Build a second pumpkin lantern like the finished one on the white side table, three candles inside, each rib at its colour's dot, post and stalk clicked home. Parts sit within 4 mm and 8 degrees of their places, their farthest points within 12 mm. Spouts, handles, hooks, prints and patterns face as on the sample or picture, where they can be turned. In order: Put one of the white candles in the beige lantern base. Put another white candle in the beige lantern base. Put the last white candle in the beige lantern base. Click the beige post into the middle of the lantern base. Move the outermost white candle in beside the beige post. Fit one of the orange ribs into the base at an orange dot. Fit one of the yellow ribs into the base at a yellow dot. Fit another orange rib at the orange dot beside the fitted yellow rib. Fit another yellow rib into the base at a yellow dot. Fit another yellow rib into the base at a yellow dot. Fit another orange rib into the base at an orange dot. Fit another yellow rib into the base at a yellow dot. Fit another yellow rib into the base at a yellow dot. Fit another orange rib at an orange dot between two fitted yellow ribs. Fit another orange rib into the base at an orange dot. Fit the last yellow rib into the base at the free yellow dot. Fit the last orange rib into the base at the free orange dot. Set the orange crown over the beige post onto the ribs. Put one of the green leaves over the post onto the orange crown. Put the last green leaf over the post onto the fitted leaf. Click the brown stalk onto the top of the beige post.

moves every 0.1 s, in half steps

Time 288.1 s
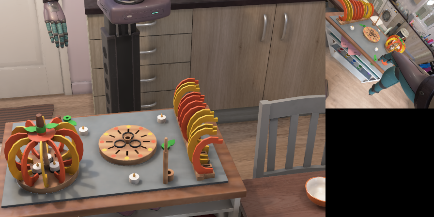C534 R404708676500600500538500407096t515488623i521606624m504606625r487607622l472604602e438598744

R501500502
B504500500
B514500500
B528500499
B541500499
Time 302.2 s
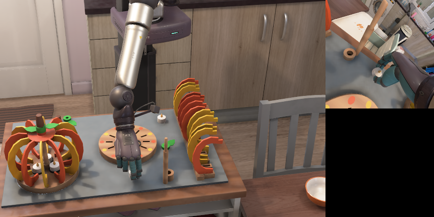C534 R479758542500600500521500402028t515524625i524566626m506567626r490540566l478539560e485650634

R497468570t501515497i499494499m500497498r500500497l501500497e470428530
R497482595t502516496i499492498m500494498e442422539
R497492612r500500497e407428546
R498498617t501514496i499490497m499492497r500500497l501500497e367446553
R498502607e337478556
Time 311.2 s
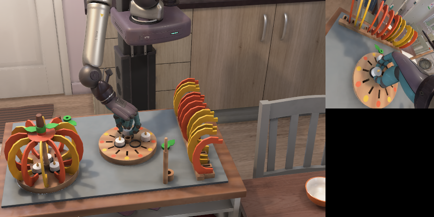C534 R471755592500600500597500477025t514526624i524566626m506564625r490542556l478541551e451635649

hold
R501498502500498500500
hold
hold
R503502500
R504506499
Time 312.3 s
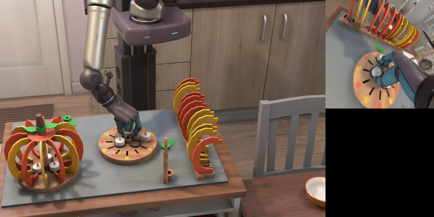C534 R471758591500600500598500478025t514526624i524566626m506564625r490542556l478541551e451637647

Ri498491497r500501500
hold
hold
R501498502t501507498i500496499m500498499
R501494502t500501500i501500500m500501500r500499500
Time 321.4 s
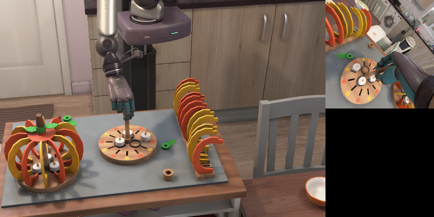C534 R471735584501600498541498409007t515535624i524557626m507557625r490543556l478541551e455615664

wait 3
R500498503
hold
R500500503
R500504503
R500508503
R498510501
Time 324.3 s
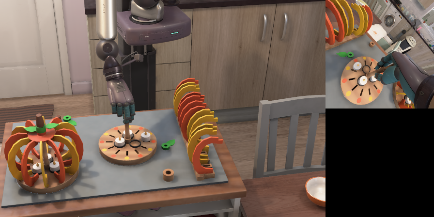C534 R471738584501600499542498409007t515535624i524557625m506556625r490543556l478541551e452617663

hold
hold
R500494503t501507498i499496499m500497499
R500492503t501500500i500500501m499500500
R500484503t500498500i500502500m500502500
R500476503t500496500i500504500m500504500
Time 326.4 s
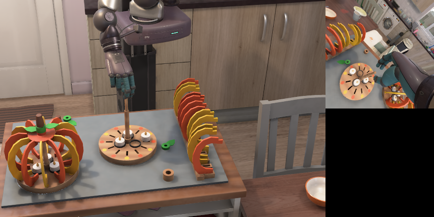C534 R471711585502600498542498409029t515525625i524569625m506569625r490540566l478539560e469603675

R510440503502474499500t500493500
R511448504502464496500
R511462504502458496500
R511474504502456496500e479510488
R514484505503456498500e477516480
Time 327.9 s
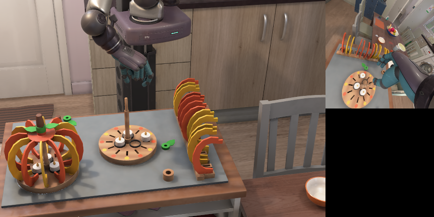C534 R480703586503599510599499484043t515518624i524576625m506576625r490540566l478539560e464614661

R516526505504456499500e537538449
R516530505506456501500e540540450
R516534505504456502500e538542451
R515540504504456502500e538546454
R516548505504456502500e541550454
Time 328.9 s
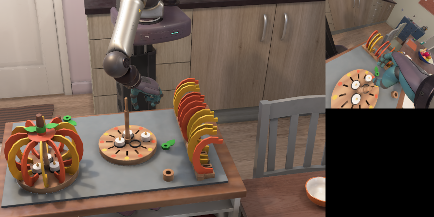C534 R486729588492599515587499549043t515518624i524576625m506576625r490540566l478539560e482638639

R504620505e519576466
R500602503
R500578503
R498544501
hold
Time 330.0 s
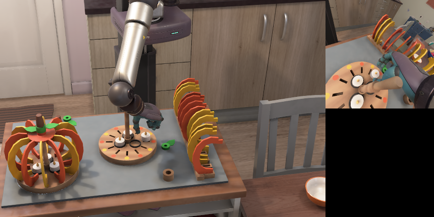C534 R487752588491599515585500553043t515518624i524576625m506576625r490540566l478539560e485652634

R500528503
R501528504
R500524503
R500518503
hold
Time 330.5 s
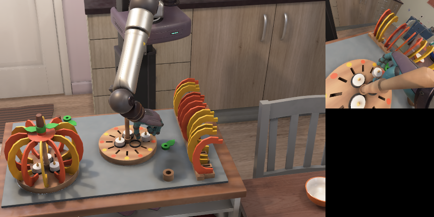C534 R487757588491598515585500553043t515518624i524576625m506576625r490540566l478539560e485656632

hold
hold
R501500502t500506500i500496500m500495500
R501502502
Rt500506500i500496500m500495500
Rt500505500i500496500m500495500
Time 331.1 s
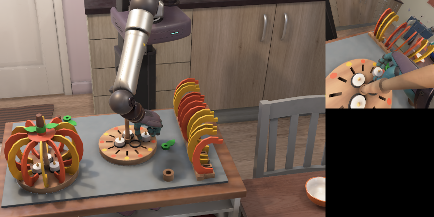C534 R487758588491598515585500553032t515524625i524572625m506571625r490540566l478539560e485657632

Rt500504500i500496500m500495500
R500494503t500504500i500496500m500495500
R500476503t500499500i500496500m501500500
R498458501i500496500
R492452496500498500500t500503499i499500500m500499499
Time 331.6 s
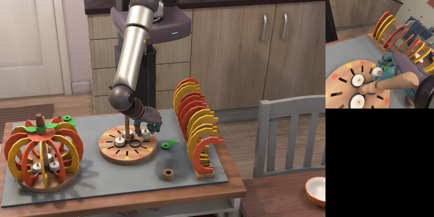C534 R487753588491599515584500553029t515524625i524566625m507568625r490540566l478539560e485654633

R486462491500494500500t501510498i499499500m500496499r500500499l500501499
R472488479500488500500t501514497i499497499m499494498r500500497l501500497
R461512469500482500500l501501497
R460528467500482500500t500510498i500495499m500493498r500500497
R468526474500486500500r500500497l501501497e494576485
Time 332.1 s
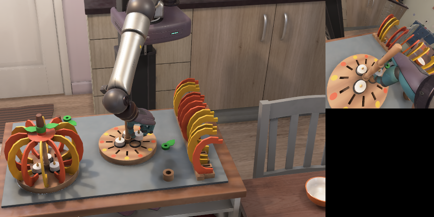C534 R480753582490599514578500562026t515527624i524567625m506568625r490541563l479540556e482661631

R480518487t500511497
Rr500500497
Rr500500497l500500498
Rl500500498
Rr500501497l500500498
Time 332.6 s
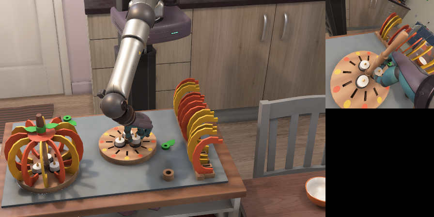C534 R478755581489599514577500564026t515527624i524567626m507568625r490540559l479540553e482667630

hold
R500500500
R497504500i499495499r499501499l500501499
R497508500
R498510501
R500510503
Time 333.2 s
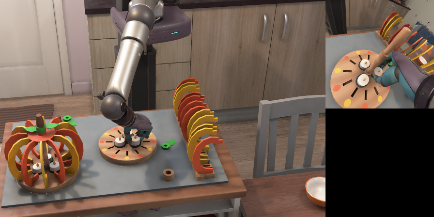C534 R478756580489599513577500564026t515527624i524567626m507568625r490542556l478541551e482669630

R500510503r500501499l500501500
hold
Rt501513497i499494498m499492497
hold
Rt501514497i499493498
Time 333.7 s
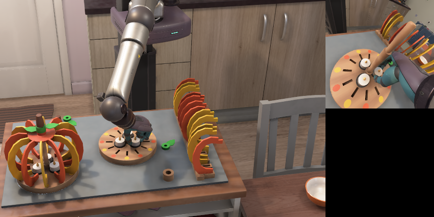C534 R478758580489599514577500564025t515527624i524567625m506567625r490543556l478542551e482670630

hold
Rt501511498i499495499m500494499
Rt500504499i500498499m500498499
R500496503t500499500i500501500m500501500
R500492503t500497500i500503500m500503500
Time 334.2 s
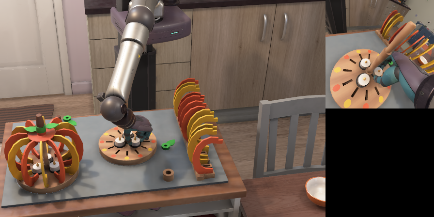C534 R478758580489599513577500564027t515526625i524568625m506568625r490543556l478542551e482670630

R500484503t500495500i500505500m500505500
R502476503t500492500i500508500m500508500r500500503l501498503
R502468503i500506500m500506500r500499504l500499503
R500462503t500496500r500498507l501498505
R500458503r500499504l500499503
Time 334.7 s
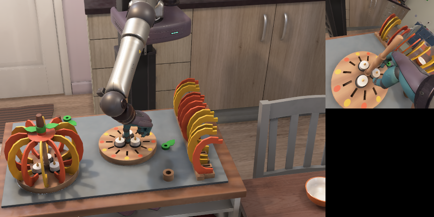C534 R478752580489599513577500564043t515518625i524576625m506576625r490541560l478540554e482665630

R500470503r500501504l500500502
Rr500500502l500500502
Rr500500502
hold
Rr500499501l501500501
R501496504500498500500t500507500i500495500m500494500r500499502l501499502
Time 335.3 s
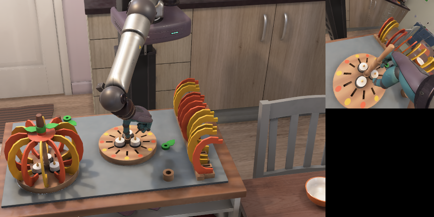C534 R478749580489599513577500564044t515517625i524576625m506576625r490541565l479540558e483663631

R516486515499490498500t500513500i500488500m500488500
R535472526496480498500m500488500
R557458539495470496500t500504499i500498500m500498499r500500499
R572448549495464496500t500503500i500497500m500497500r500500499e561418527
R578442554496460495500t500503499m500498499
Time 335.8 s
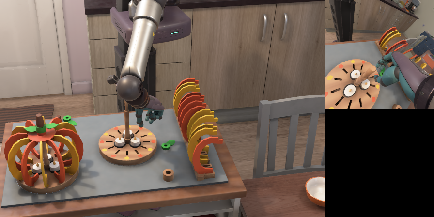C534 R489741587489599508563500577022t515529624i524566625m506565625r490540566l479539560e492651634

R582442556496458495500t501507498i499495499m500495499r500500498l500501498e573426540
R582444556497458492500t500501500i500499500m500499500r500500501l500501500e582436546
R582446556497458492500t500504499i500498499m500499500r500500499l500500499
R579446555497458492500t500498501i500500501m500501501r500500501l500500501
R578450554498456494500t500498501e561450551
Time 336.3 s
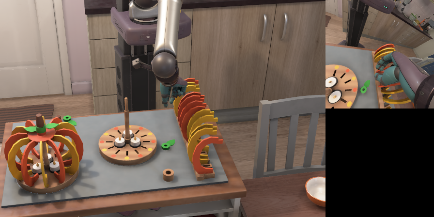C534 R507729599493600502534501594015t515533624i523562625m506563625r490540565l478539559e508635645

R579454555500456493500i500501501r500500501e564458555
R579458555500458493500e558464554
R577466555500460493500
R570476550500462493500e547476545
R557496539500468493500e548494534
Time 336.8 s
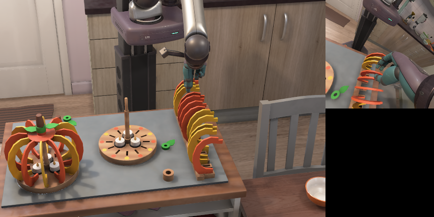C534 R525722610498600499503501600018t515531625i524563626m506563625r490540566l478539559e520626657

R541512527501476494500e540506520
R520518517
hold
hold
R498498501
hold
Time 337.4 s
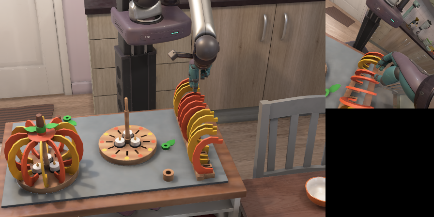C534 R529724613500600500495500600018t515531625i524563626m506563625r490540566l478539559e525626660

hold
hold
R496508501
R494516499
R496518501
R496516501
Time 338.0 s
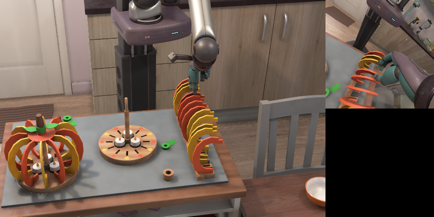C534 R529726613500600500495500600018t515531625i524563626m506563625r490540566l478539559e526628659

R496514505
R498512507e513510500
R498512507e518512504
R498512507e518512504
Re511510502
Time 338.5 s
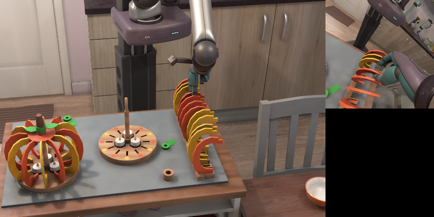C534 R529729614500600500495500600018t515531625i524563626m506563625r490540566l478539559e528630659

hold
hold
hold
hold
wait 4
Rt500505500i498495498m499497500
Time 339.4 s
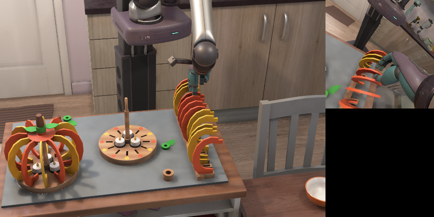C534 R529730614500600500495500600018t515531625i524563626m506563625r490540566l478539559e529630660

hold
Rt500505500
Rt501507499i499497500m499497500
Rt501507499
Rt501507499i500497500m499497501
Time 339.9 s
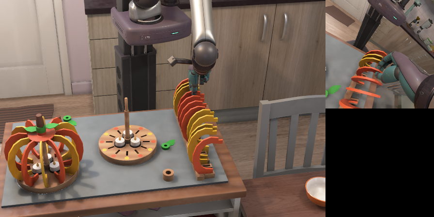C534 R529730614500600500495500600005t516539624i521558625m504559625r490540566l478539559e529630660

Rt501507498i500495498m499497500
Rt501510497
R496500501t500510497m500497500
Rt500510497
Rt499510497
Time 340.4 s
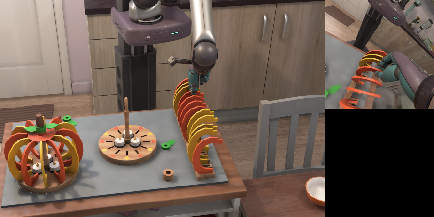C534 R529730614500600500495500600002t516541624i522558624m504558627r490540566l478539559e529630659

Rt499510496m500496498
hold
hold
R498486501504500499500
R497474500508500501500
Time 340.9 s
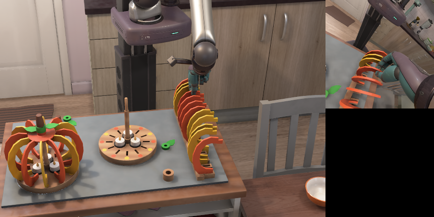C534 R529729614500600501495499600002t515541624i522558624m503558627r490540566l478539559e529630659

R499464498511500502500
R499464498511500502500
R498476501
R497488502504500499500
hold
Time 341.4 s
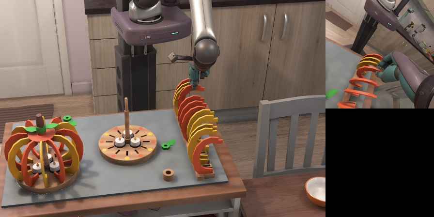C534 R529723614499600507495493600002t515541624i522558624m503558627r490540566l478539559e528630658

hold
hold
R498472501
R497440500
R497404500
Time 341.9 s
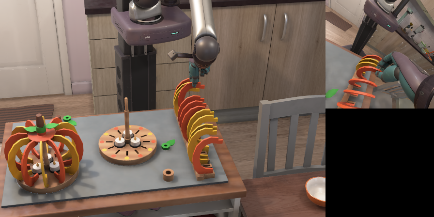C534 R529719614499600508495492600002t515541624i522558624m503558627r490540566l478539559e527628659

R497386502500502500500
R496376501500508500500
R490380497500516500500
R484402492500526500500e462468506
R479430488500536500500e452474496
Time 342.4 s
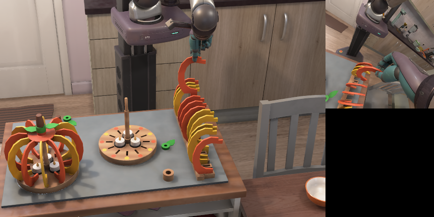C534 R528694613500600507504493600002t515541624i522558624m503558627r490540566l478539559e521619665

R478456487502542499500e456482491
R476470488502544499500e466488491
R476482488502544499500
R476488488500546500500
R477492490500546500500
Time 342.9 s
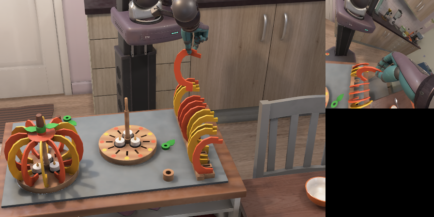C534 R523687610503600508537492593002t515541624i522558624m503558627r490540566l478539559e514615664

R477494490500546500500
R478498487500544500500
R478500487500544500500
R478502487499544498500
R477504490499544498500
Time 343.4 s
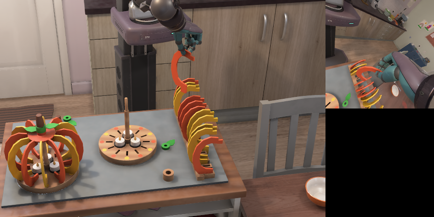C534 R519687607505600506567492574002t515541624i522558624m503558627r490540566l478539559e510613664

R477506490500544500500
R476506488500544500500
R478508487500544500500
R479508488499546498500
R477510490499546498500
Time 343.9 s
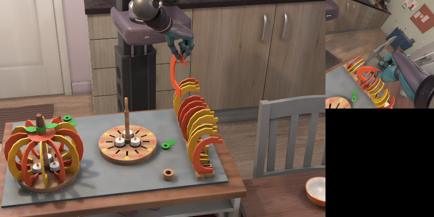C534 R514688604507600504588491547002t515541624i522558624m503558627r490540566l478539559e507611666

R477510490499544498500
R479512488500544500500
R479512488500544500500
R479514488500544500500
R479514488500544500500
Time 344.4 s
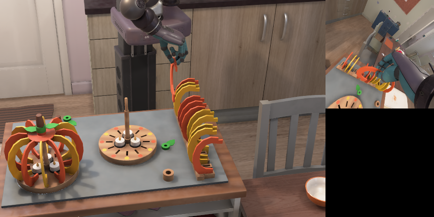C534 R509691600509600502599491513002t515541624i522558624m503558627r490540566l478539559e505609668

R479514488500544500500
R479516488500544500500
R477516490498546501500
R477518490497546500500
R479518488497544500500
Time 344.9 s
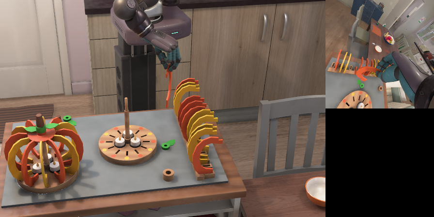C534 R505695597509600498597491478002t515541624i522558624m503558627r490540566l478539559e505606671

R479518488500544500500
R479518488500544500500
R479520488500544500500
R479520488499544498500
R480522490499546498500
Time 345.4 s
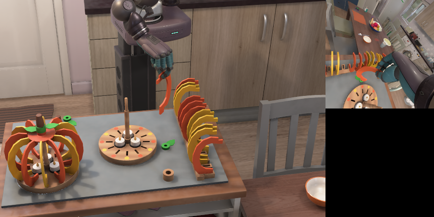C534 R500700594508600495584490446002t515541624i522558624m503558627r490540566l478539559e506605674

R480522490498546501500
R479524488498544501500
R479524488498544501500
R479526488500544500500
R480526487500544500500
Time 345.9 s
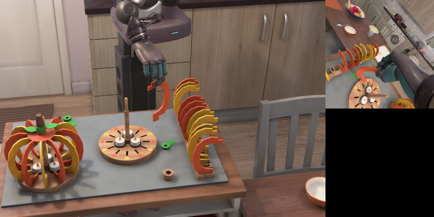C534 R496706591506600492560490420002t515541624i522558624m503558627r490540566l478539559e509605676

R479528488500544500500
R479528488498546501500
R480530490498546501500
R480534487498544501500
R482538489500544500500
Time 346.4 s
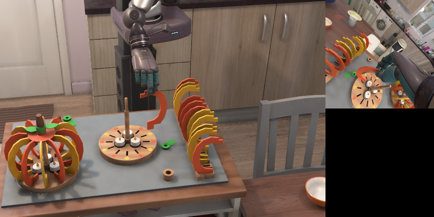C534 R491713588503599490528490405002t515541624i522558624m503558627r490540566l478539559e513607675

R482542489500540500500
R483540490500536500500
R486534495498524501500
R492524499498514501500
R496512501
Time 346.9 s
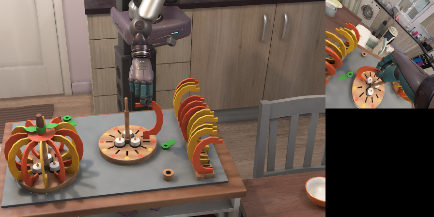C534 R488721586500599490505490401002t515541624i522558624m503558627r490540566l478539559e518612671

R497506500500502500500
R498502501
R498500501
hold
hold
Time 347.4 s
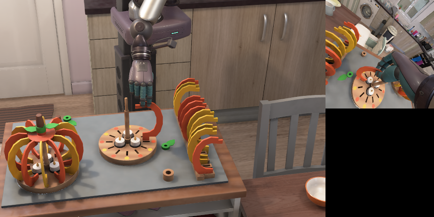C534 R488722585500599490504490401002t515541624i522558624m503558627r490540566l478539559e518612671

R498502501
R500504500
R501508502
R500508503
R500510503
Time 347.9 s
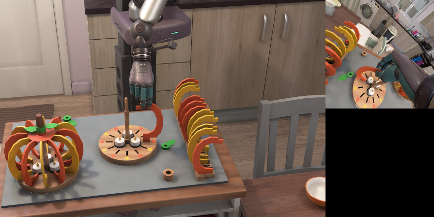C534 R488723585500599490504490401002t515541624i522558624m503558627r490540566l478539559e519613670

R497510502
hold
hold
hold
R498504501
R498510501
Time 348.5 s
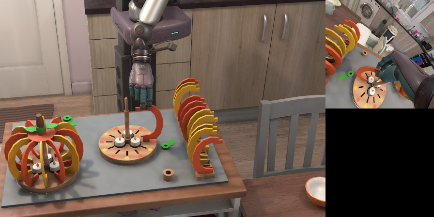C534 R488725585500599490504490401002t515541624i522558624m503558627r490540566l478539559e520614669

R498516501499502498500
R498516501
hold
hold
hold
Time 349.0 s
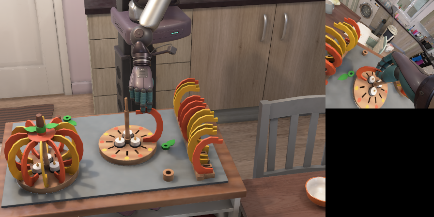C534 R488728585501599489503489401002t515541624i522558624m503558627r490540566l478539559e521617667

Rt499502500i500496499m500497499
R498494501t500501500i500499500m500499500
R500476503t500499500i500501500m500501500e494486515
R506458501500498500500t500498499i500504500m500504500e485472526
R532456496503496500500t500496500i500505500m499505500e485468534
R563468487504494499500t500497500
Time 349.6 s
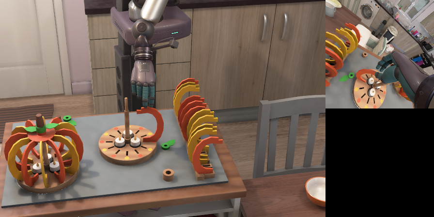C534 R491722585501600490504490401010t515537624i522562625m503562627r490540566l478539559e519613671

R597486482506492501500t500495500i501501500m501502499
R619496478506490501500t500495500i501499500m503500499
R628504476508488501500e539516508
R630506477508488501500
R628510476508488501500i501500500m501500499
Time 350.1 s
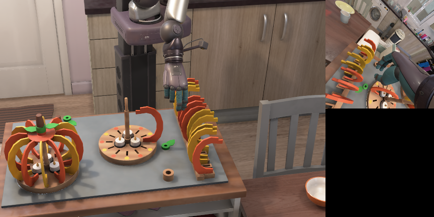C534 R518722580500600496513496401015t515532624i523562625m505563626r490540566l478539559e525614674

R622512478507490500500
R602512483506492501500i501501501
R576508488503494500500
R542504493
R516500498
